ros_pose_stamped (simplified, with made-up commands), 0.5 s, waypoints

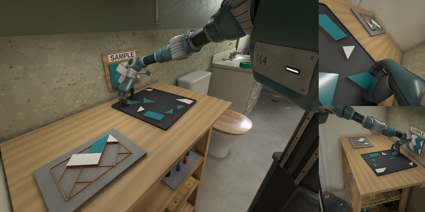R 506 -519 22, 8 -3 -100, 39 92 0, 55, tips 15 11 125, 24 81 125, 6 82 125, -10 40 66, -22 39 59. Base. Camera 294 263 424, 3 -87 -49, -100 -2 -1
pose: {position: {x: 0.5057, y: -0.5186, z: 0.0220}, orientation: {x: 0.200, y: 0.979, z: -0.007, w: 0.044}}
gripper: {position: 0.0552}
thumb: {thumb_x: 0.0148, thumb_y: 0.0115, thumb_z: 0.1248}
index: {index_x: 0.0240, index_y: 0.0814, index_z: 0.1253}
middle: {middle_x: 0.0062, middle_y: 0.0818, middle_z: 0.1254}
ring: {ring_x: -0.0100, ring_y: 0.0403, ring_z: 0.0656}
little: {little_x: -0.0216, little_y: 0.0394, little_z: 0.0593}
base: {forward: 0.0000, left: 0.0000, turn_left: 0.000}

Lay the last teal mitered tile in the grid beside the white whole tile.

pose: {position: {x: 0.5063, y: -0.5187, z: 0.0207}, orientation: {x: 0.201, y: 0.979, z: -0.007, w: 0.044}}
gripper: {position: 0.0461}
thumb: {thumb_x: 0.0148, thumb_y: 0.0155, thumb_z: 0.1248}
index: {index_x: 0.0240, index_y: 0.0764, index_z: 0.1253}
middle: {middle_x: 0.0062, middle_y: 0.0768, middle_z: 0.1254}
ring: {ring_x: -0.0100, ring_y: 0.0403, ring_z: 0.0657}
little: {little_x: -0.0214, little_y: 0.0394, little_z: 0.0593}
base: {forward: -0.0001, left: 0.0000, turn_left: 0.000}
